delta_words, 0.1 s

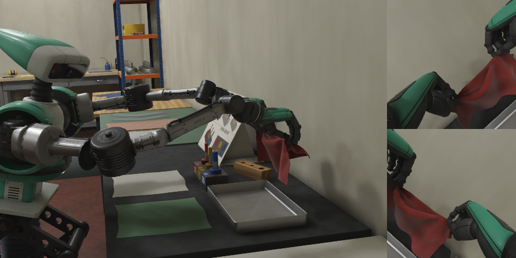R 255 299 1328, 44 88 19, 81 -48 34, 0, tips 20 55 117, 22 67 126, 5 43 121, -13 51 122, -28 54 109. L 216 298 1509, 48 88 0, -88 48 0, 0, tips 17 -35 124, 21 -49 125, 5 -46 125, -12 -47 122, -28 -49 109. Base. Camera 526, -1 19 98, 100 5 0

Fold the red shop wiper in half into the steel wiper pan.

R right 1 down 1 near 1 tipaway 0 open 1t500518489i498475491m500498498r500500500l500501500 L near 1 tipaway 0t503462481i497523488m500510494r500500500l500500500 B500500500
